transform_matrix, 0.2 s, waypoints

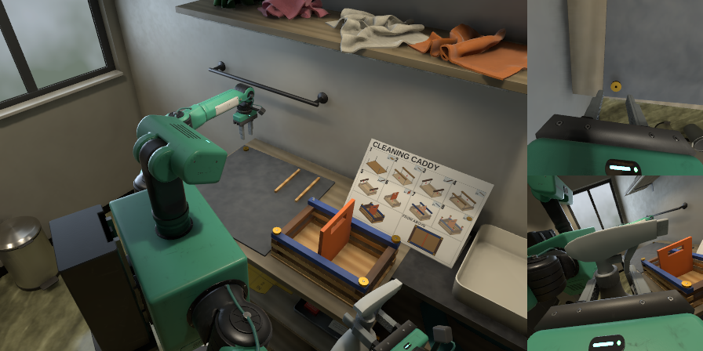R 310 -319 313, -12 99 -1, 98 12 -17, 51. L 617 733 99, 1 -1 -100, -95 -30 -1, 42. Base. Camera -67 -596 1000, 40 69 -61, 86 -51 -2
right matrix: 0.165 0.979 -0.119 0.310 0.028 0.116 0.993 -0.319 0.986 -0.167 -0.008 0.313; gripper: 0.051
left matrix: 0.300 -0.954 0.013 0.617 -0.954 -0.300 -0.005 0.733 0.009 -0.010 -1.000 0.099; gripper: 0.042
base: 0.000 0.000 0.000

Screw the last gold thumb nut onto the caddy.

right matrix: 0.168 0.979 -0.119 0.310 0.028 0.116 0.993 -0.319 0.985 -0.170 -0.008 0.314; gripper: 0.046
left matrix: 0.300 -0.954 0.013 0.615 -0.954 -0.300 -0.006 0.734 0.009 -0.010 -1.000 0.084
